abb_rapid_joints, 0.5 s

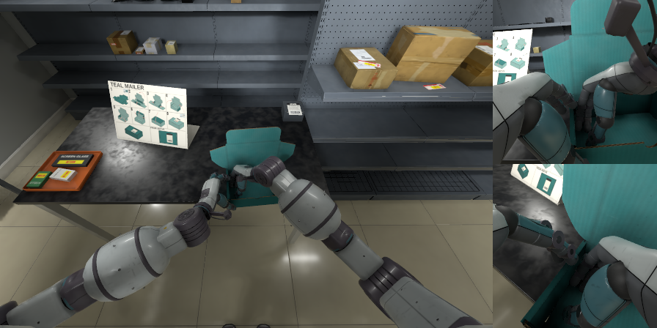R joints 37 22 -41 104 32 -66 35, 595 48 757, -22 32 -92, 94 31 -11, 34, tips 21 30 153, 30 86 154, 6 84 153. L joints 26 44 -51 125 -18 -56 99, 550 72 804, 37 -43 -83, -92 -29 -26, 104, tips 21 4 154, 32 -119 155, 6 -121 154. Torso joints 510. Base. Head 0 52. Camera 168 0 1474, 62 0 -78, 0 -100 0
T_ROB_R: MoveAbsJ [37.4,22.5,-41.3,104.4,31.9,-66.4,34.7], vmax, fine, tool0;
T_ROB_R: g_MoveTo 34.4;
T_ROB_R: Set_thumb [21.3,30.2,153.5];
T_ROB_R: Set_index [29.8,86.3,154.5];
T_ROB_R: Set_middle [6.2,83.7,152.8];
T_ROB_L: MoveAbsJ [26.2,43.6,-51.0,124.8,-18.3,-55.9,98.8], vmax, fine, tool0;
T_ROB_L: g_MoveTo 103.6;
T_ROB_L: Set_thumb [21.3,4.2,153.7];
T_ROB_L: Set_index [32.3,-119.1,154.7];
T_ROB_L: Set_middle [5.6,-120.5,154.5];
Set_torso [509.7];
Set_base [0.0,0.0,0.0];
Set_head [0.0,51.7];

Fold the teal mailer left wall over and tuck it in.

T_ROB_R: MoveAbsJ [37.7,22.1,-41.4,103.2,32.7,-66.5,34.4], vmax, fine, tool0;
T_ROB_R: g_MoveTo 43.1;
T_ROB_R: Set_thumb [21.2,30.1,153.5];
T_ROB_R: Set_index [30.7,94.1,155.6];
T_ROB_R: Set_middle [3.9,93.0,158.7];
T_ROB_L: MoveAbsJ [31.3,44.9,-51.7,123.0,-1.7,-56.6,95.6], vmax, fine, tool0;
T_ROB_L: g_MoveTo 93.9;
T_ROB_L: Set_index [29.5,-118.5,154.9];
T_ROB_L: Set_middle [5.4,-120.7,154.1];
Set_torso [508.5];
Set_base [-0.2,0.0,0.0];
